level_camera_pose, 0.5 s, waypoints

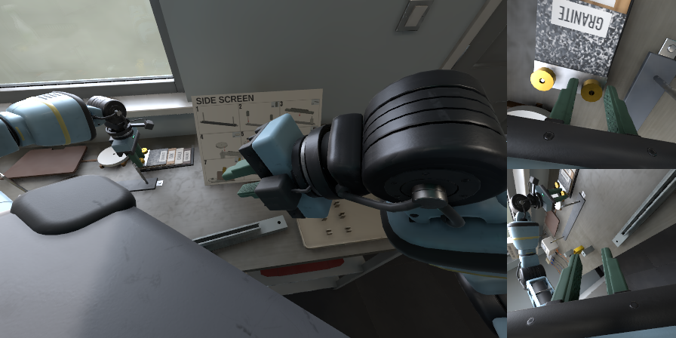R -21 225 172, -66 67 35, 59 74 -32, 26. L -424 506 490, 0 100 0, 21 0 -98, 34. Base. Head 29 49. Camera 553, 0 75 66, 100 0 0
R495556293434567535559574468026 L394627372500600500521500402034 B500500500 E500500

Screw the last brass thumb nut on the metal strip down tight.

L394626372500600501596500472034
